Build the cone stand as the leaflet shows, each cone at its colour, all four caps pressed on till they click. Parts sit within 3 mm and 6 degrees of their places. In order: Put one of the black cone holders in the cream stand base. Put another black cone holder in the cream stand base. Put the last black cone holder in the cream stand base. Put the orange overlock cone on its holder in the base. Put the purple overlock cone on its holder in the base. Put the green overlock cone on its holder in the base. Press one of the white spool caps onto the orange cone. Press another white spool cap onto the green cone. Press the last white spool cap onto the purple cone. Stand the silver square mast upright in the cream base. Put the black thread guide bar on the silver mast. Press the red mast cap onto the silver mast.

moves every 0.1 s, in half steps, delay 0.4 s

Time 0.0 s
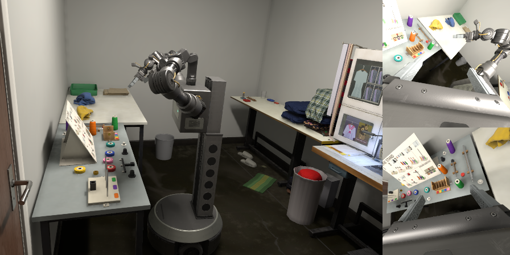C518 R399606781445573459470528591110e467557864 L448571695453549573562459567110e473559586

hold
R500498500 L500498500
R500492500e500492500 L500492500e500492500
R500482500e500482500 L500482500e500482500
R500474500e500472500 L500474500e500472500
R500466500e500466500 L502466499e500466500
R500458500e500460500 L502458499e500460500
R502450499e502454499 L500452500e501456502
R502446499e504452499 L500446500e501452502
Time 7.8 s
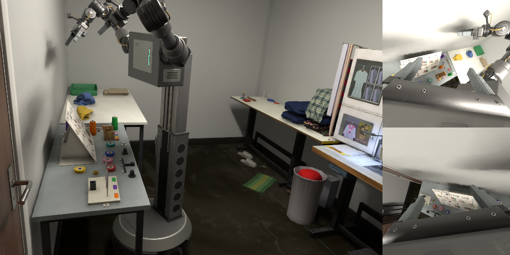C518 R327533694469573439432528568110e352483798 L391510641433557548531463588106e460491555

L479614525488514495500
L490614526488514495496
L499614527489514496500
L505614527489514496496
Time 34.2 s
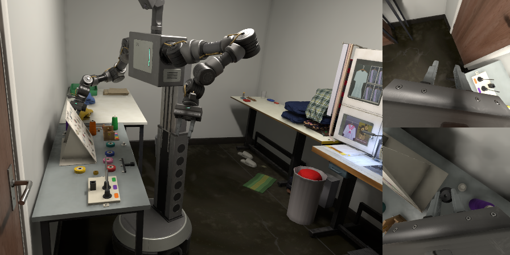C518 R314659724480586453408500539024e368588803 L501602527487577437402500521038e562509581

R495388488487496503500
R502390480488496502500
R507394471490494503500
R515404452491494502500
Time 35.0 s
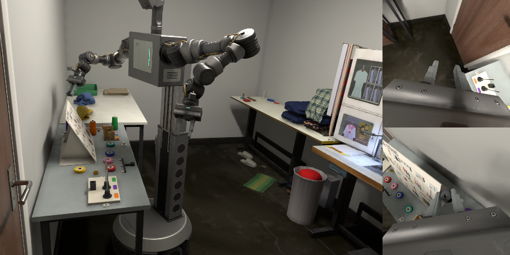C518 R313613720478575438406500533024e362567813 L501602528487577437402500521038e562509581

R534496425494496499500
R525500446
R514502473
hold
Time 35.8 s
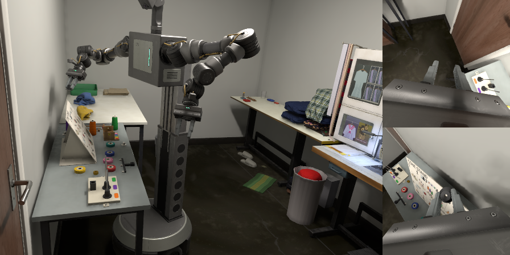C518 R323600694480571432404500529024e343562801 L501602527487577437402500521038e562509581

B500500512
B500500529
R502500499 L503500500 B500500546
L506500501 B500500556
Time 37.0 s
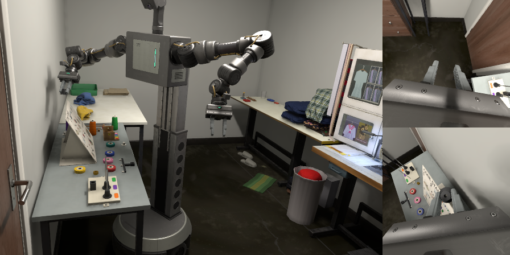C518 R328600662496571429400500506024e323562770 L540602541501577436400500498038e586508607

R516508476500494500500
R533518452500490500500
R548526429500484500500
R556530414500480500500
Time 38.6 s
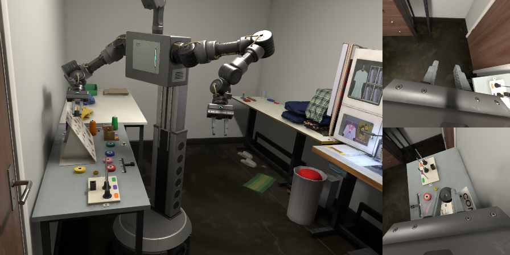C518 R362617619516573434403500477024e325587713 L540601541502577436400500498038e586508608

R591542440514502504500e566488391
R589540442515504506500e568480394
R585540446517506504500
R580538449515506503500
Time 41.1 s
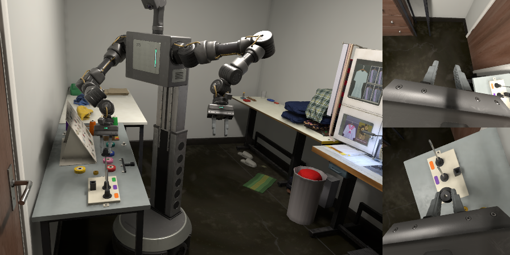C518 R411648575509589456402500479024e365585655 L540602541502577436400500498038e586508608

R500572500
R500570500
R498570501
R498564501
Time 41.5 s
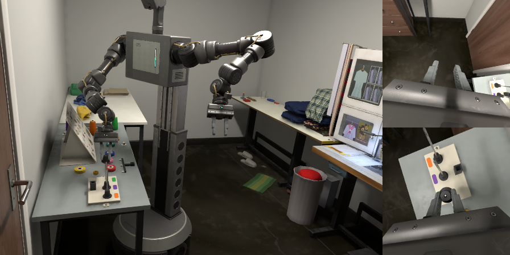C518 R411659575509589456402500479024e366588657 L540602541502577436400500498038e586508608

R501558502
R500546500
R500532500
R498518501
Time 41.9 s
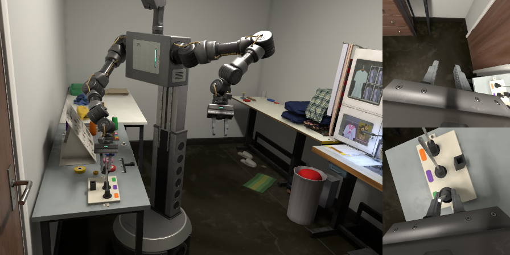C518 R411674575509589456402500479024e372591658 L540602541502577436400500498038e586508608

hold
hold
hold
hold
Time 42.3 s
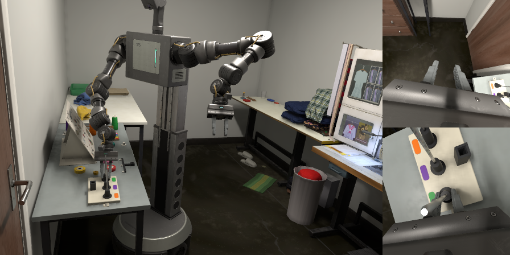C518 R411682575509589456402500479024e377594657 L540602541502577436400500498038e586508608

R498502501500500500514
hold
hold
hold
R500498500
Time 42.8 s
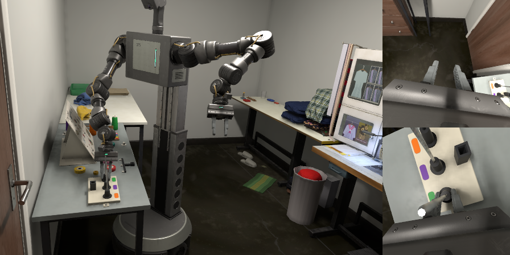C518 R411682575509589455402500479024e378594658 L540602541502577436400500498038e586508608

hold
hold
hold
R496480517 L472508497503506500500
R491460536e440510534 L441520492503514500500
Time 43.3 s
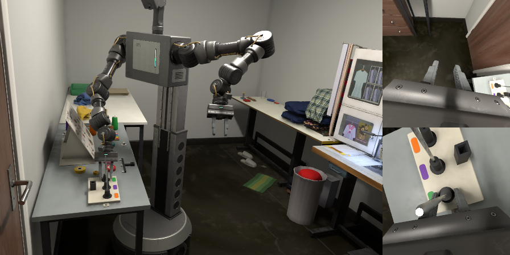C518 R411683575509589455402500479038e378594658 L540602541502577436400500498038e586508608

R482444559500502500500 L410530486504522499500
R476442577 L394534481507526499503
R466452593500504500500 L385538483507528499500
R458470603499508498500 L385540486507530499504
R454484608500508497500 L386540501506530498500
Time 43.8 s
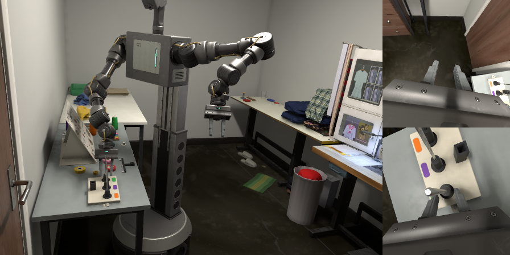C518 R410678578509589455402499479038e372595661 L535604541499578437400500502038e585511603

R454488608502508499500 L388542515506530498500
R453488609500510500500 L392544535506530498500
R454490608500510500500 L400546549506530498504
R453490609500510500500 L409546565506530498500
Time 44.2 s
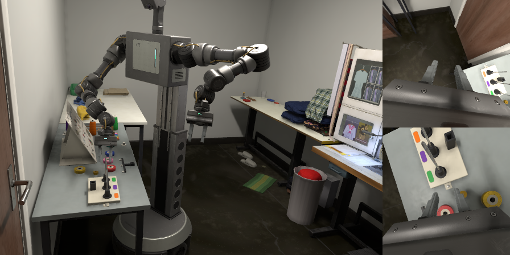C518 R405669593508589455402499482038e354598675 L515610538489580441402500519042e578525587

R454488608500510500500 L415544576506530498500
R454488608500510500500 L424544587506530498500
R454488608500510500500 L430542591506530498505e444558473
R455488605500510500500 L436542595505530496500e440560474
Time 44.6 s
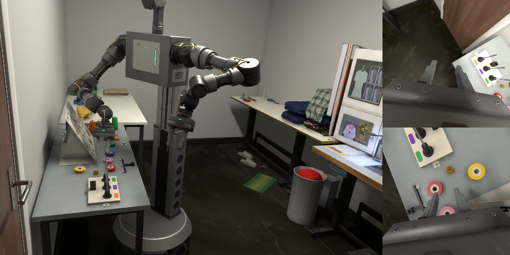C518 R395666618505588454401500489038e342599694 L490621544477583450409501542046e567540575

R455486605499512498500 L440540597505530496500e437564480
R456486607500512500500 L442540600505530496500e432572484
R454484608500512500500 L441540601503532497504e425572487
R456484607498514501500 L438540598503532497500e410570489
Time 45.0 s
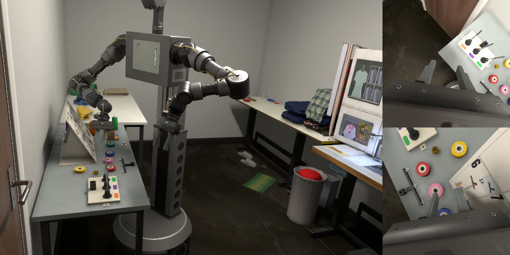C518 R386663640501588453400500497038e332596716 L474630561469586459420500561051e555553569

R456484607497514500500 L434540596505532496500e396568490
R457484605498514501500 L428538588503532495500
R456484607498516501500 L420538582502532496504
R455484605498516501500 L411536565502532496500
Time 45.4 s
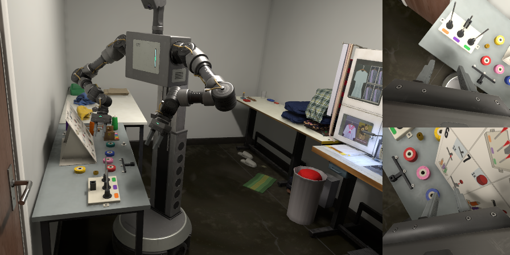C518 R377660662498588453400500505038e327589741 L462638581463587468436500576055e541567566

R455482605498516501500 L407534554502532496500
R457480605498518501500 L410526536502528496500
R460482606498520501500 L424520521503522497500
R457482605500520500500 L452510508502514499500
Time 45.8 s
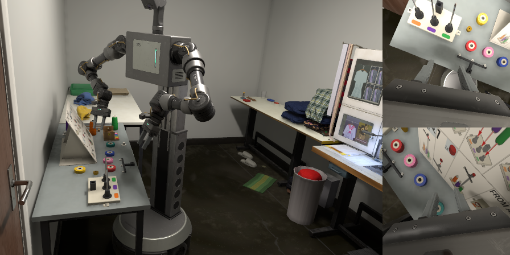C518 R368657685493588453401500516038e329578767 L447646600459589479455500589059e517581565

R456482607500520500500 L483504504500506500503
R452482605498520501500
R450484603498520501500 L503498500
R445484600498520501500
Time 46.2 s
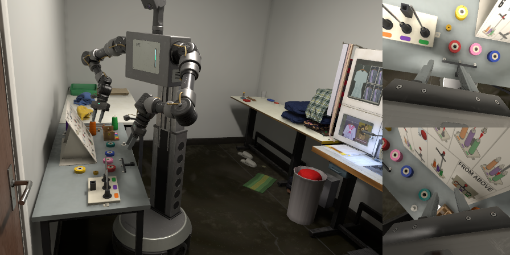C518 R360653707487588454404500528038e329561781 L429652609459590488473500596059e500588568

R438486601500520500500
R431488596500522500500
R427488591500522500500
R421490583498522501500
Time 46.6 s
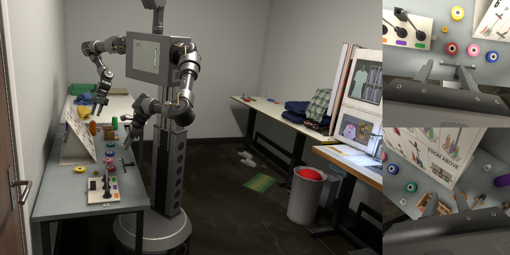C518 R350649729480587455409500541038e328544785 L427653609459590489476500597062e498588568

R413494577500524503500
R407496569501524502500
R405496563500522500500
R412496554500520500500
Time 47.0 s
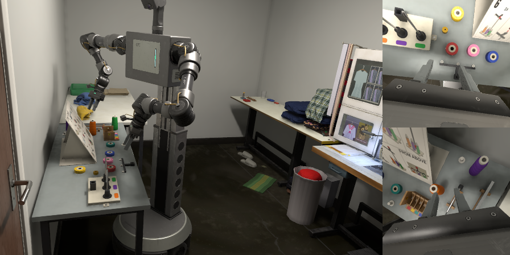C518 R337646749474587458416501554038e326532785 L427653609459590489476500597062e499588568

R426498546501518502500
R444498536501514502500
R461498525501510502500
R479498512
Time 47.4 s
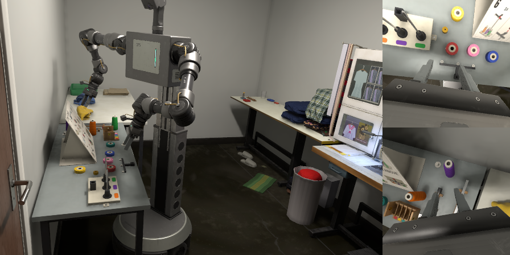C518 R321645762467587462425500566038e325526783 L427653609459590489476500597062e499588568

R493498504500502500500
R500500500
hold
hold
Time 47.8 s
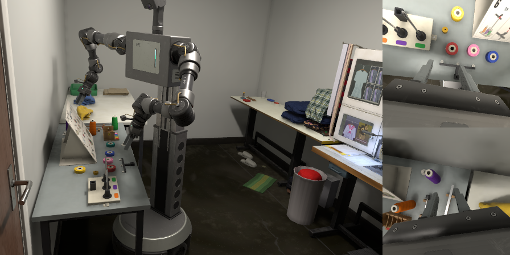C518 R306645772463587466433500574038e325524783 L427653609459590489476500597062e499588568

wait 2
B500500496
B500500488
B500500479
R500500503 L498500501 B500500471
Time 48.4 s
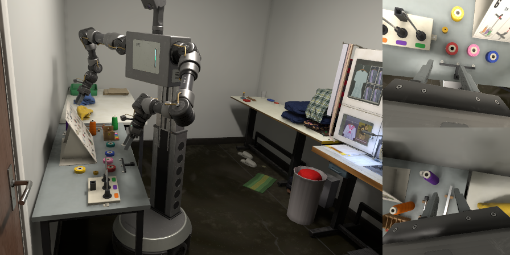C518 R305645773463587467434500575038e325524783 L427653609459590489476500597062e499588568

R501500504 B500500463
B500500456
B500500449
B500500442
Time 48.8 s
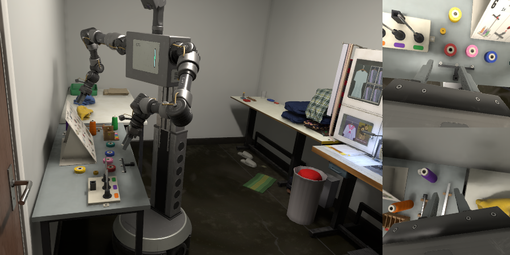C518 R308645777462587468436500577038e328524787 L424653610458590491479500598062e494588567

R501500502 B500500436
B500500433
R501500502 L500500503 B500500429
B501500424
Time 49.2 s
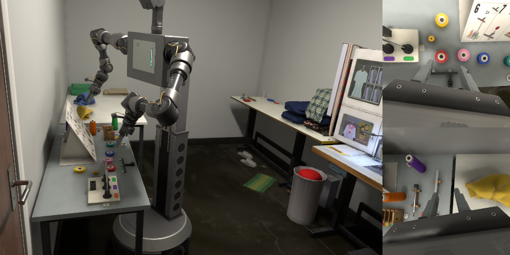C518 R317645794459587472445500583038e340524804 L415653615458590495490500599062e477588564

L500500500 B501500421
B500500418
B500500419
R503500500 B500500419
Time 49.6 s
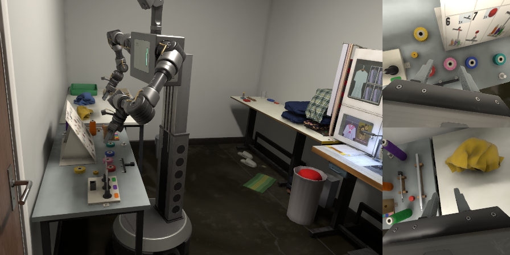C518 R343645824453587482465500594038e365524826 L397653628458590505512500599062e449588564

B500500418
B500500420
R500498500 B500500424
B500500426
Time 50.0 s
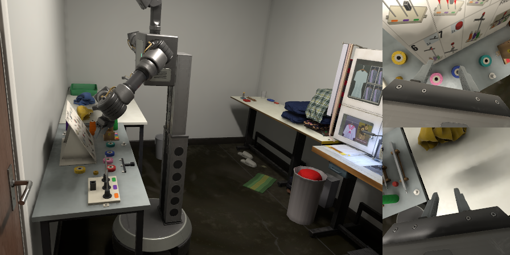C518 R377645850451587494489500599038e399524846 L382653646460590515536500593062e417588571

B500500431
B500500436
B500500441
B500500447
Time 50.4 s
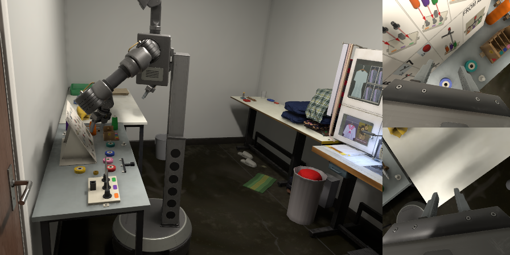C518 R417645866451587506514500599038e437525857 L371653667465590524558500581062e387588586

R499500498 B500500454
B500500461
R497498500 B500500469
R497498500 L500500497 B500500476
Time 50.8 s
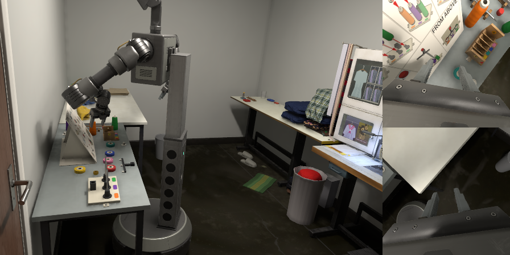C518 R451645871453587516533500594038e469525859 L367653685471590531573500568062e366588603

B500500485
R496500498
hold
L499500498
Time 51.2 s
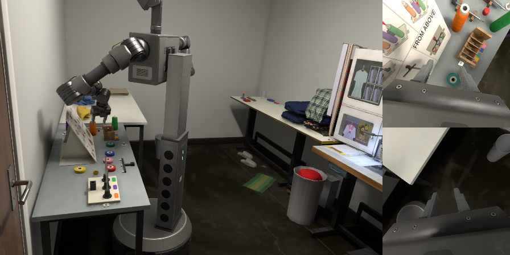C518 R473645871455587522545500589038e489525857 L366653697475590534581500559062e355588616

hold
hold
hold
L487502521500508500500
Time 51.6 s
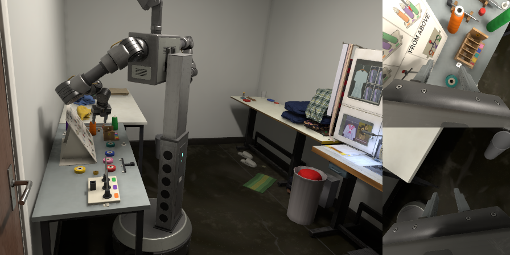C518 R477645871456587523547500588038e493524856 L366653700476590535583500556062e353588618

L472504544499514498500
L457506567499522498500
L447510580497528500506
L443508588497530500500
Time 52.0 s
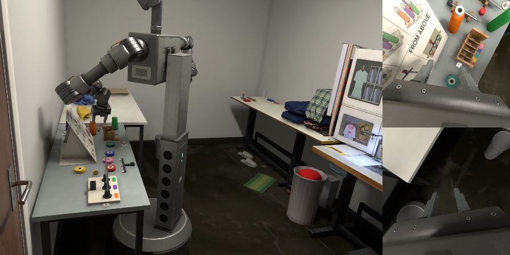C518 R477645871456587523547500588038e493524856 L366653699476590535583500556062e353588618

L443508588499530498500
L452506576499526498500
L459506563499522498500
L470504545497516500500
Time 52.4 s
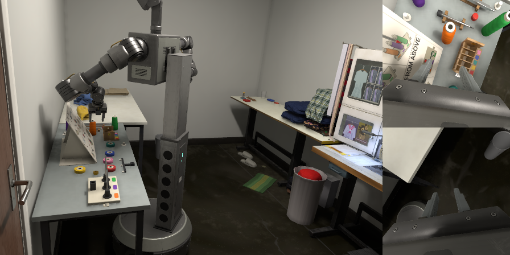C518 R477645871456587523547500588038e493524856 L357655714482591537591501541068e350587626

L477502532500512500500
L490500516500506500500
L495500504
hold
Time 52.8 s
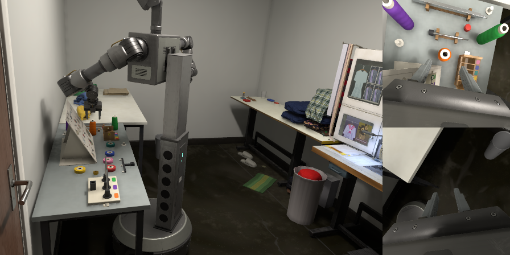C518 R477645871456587523547500588038e493524856 L348656729491592538597500525068e346584640

hold
hold
hold
L498516507500500500491
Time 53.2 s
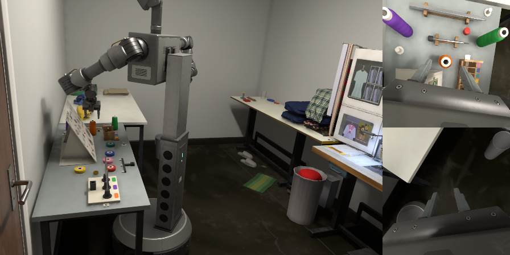C518 R477645871456587523547500588038e493524856 L345656733492592538598500521068e345583645

L496530514500500500490
L497538513
L498538507
L500538503
L498536501
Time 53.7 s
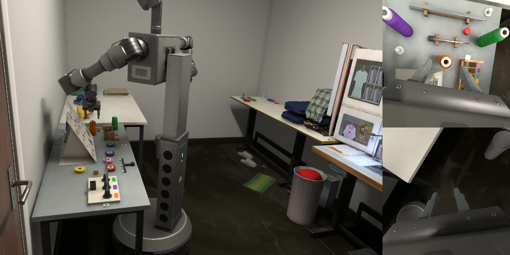C518 R477645871456587523547500588038e493524856 L345657733492592538598500521068e346583645

L500534500
L500530497
L500518500
L500506500
